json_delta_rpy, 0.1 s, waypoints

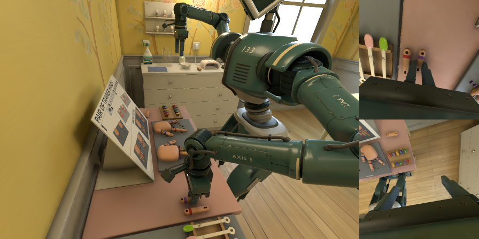R 260 -404 333, 0 0 -100, 0 -100 0, 110. L 363 313 23, 0 -1 -100, -3 -100 1, 14. Base. Camera 495 621 488, -21 -84 -50, -97 22 4

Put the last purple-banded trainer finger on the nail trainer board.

{"right": {"position": {"x": -0.2, "y": -0.1, "z": 0.1}}, "left": {"position": {"x": -0.8, "y": -2.0, "z": 14.3}, "rotation": {"roll": 0.0, "pitch": 0.1, "yaw": 0.4}, "grip": 0.00}, "base": {"forward": 0.4, "left": -0.3, "turn_left": 0.0}}
